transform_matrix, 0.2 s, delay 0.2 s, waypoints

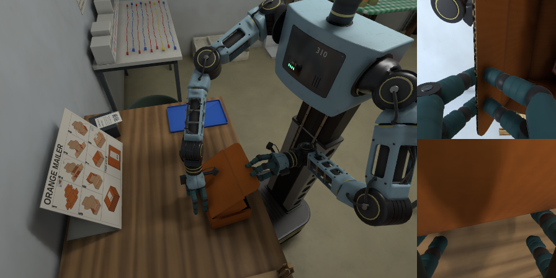R 521 28 53, 15 35 -92, 15 92 37, 90, tips 19 -53 131, 19 53 131, -19 53 131, -19 -53 131. L 333 87 193, 98 -18 -4, -4 1 -100, 0, tips 19 4 129, 19 -10 130, -19 -11 130, -19 3 129. Base. Camera 680 408 897, -31 -57 -76, -88 48 0
right matrix: -0.978 0.152 0.146 0.521 0.195 0.916 0.352 0.028 -0.080 0.372 -0.925 0.053; gripper: 0.090; thumb: 0.019 -0.053 0.131; index: 0.019 0.053 0.131; middle: -0.019 0.053 0.131; ring: -0.019 -0.053 0.131
left matrix: -0.182 -0.042 0.982 0.333 -0.983 0.006 -0.182 0.087 0.002 -0.999 -0.043 0.193; gripper: 0.000; thumb: 0.019 0.004 0.129; index: 0.019 -0.010 0.130; middle: -0.019 -0.011 0.130; ring: -0.019 0.003 0.129
base: 0.000 0.000 0.000

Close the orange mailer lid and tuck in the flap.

right matrix: -0.975 0.150 0.164 0.521 0.199 0.916 0.348 0.028 -0.098 0.372 -0.923 0.054; thumb: 0.019 -0.052 0.131; middle: -0.019 0.054 0.131
left matrix: -0.182 0.103 0.978 0.331 -0.983 -0.025 -0.180 0.086 0.006 -0.994 0.106 0.186; thumb: 0.019 -0.015 0.118; index: 0.019 0.021 0.110; middle: -0.019 0.019 0.111; ring: -0.019 -0.024 0.110
